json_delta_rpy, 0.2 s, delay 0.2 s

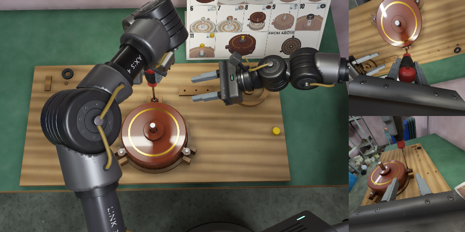R 564 -13 139, 23 89 -39, 97 -26 0, 46. L 596 100 228, 0 0 -100, 72 70 0, 33. Base. Camera 143 167 1088, 35 -10 -93, -27 -96 0

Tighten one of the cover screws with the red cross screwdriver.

{"left": {"position": {"x": 0.2, "y": 0.1, "z": -0.9}, "rotation": {"roll": 0.0, "pitch": 0.3, "yaw": -23.8}, "grip": 0.00}}
